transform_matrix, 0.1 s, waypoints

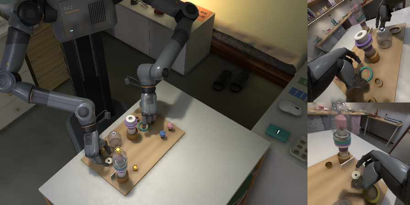R 600 -138 49, 24 38 -89, 76 -64 -7, 24, tips 17 18 123, 26 74 125, 6 44 75, -13 40 67. L 499 87 57, -2 -9 -100, -96 27 -1, 37, tips 17 -10 124, 27 -83 125, 6 -44 75, -13 -40 67. Camera 1372 -288 1279, -59 28 -76, 45 89 -1
right matrix: 0.600 0.764 0.237 0.600 0.666 -0.642 0.380 -0.138 0.443 -0.070 -0.894 0.049; gripper: 0.024; thumb: 0.017 0.018 0.123; index: 0.026 0.074 0.125; middle: 0.006 0.044 0.075; ring: -0.013 0.040 0.067
left matrix: -0.274 -0.962 -0.016 0.499 -0.957 0.274 -0.094 0.087 0.094 -0.010 -0.995 0.057; gripper: 0.037; thumb: 0.017 -0.010 0.124; index: 0.027 -0.083 0.125; middle: 0.006 -0.044 0.075; ring: -0.013 -0.040 0.067

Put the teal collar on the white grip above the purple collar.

right matrix: 0.600 0.764 0.237 0.600 0.666 -0.642 0.380 -0.137 0.443 -0.070 -0.894 0.049; thumb: 0.017 0.018 0.124; ring: -0.013 0.040 0.066
left matrix: -0.308 -0.951 -0.003 0.498 -0.950 0.307 -0.055 0.085 0.054 -0.014 -0.998 0.043; gripper: 0.041; thumb: 0.017 -0.007 0.124; index: 0.027 -0.086 0.125
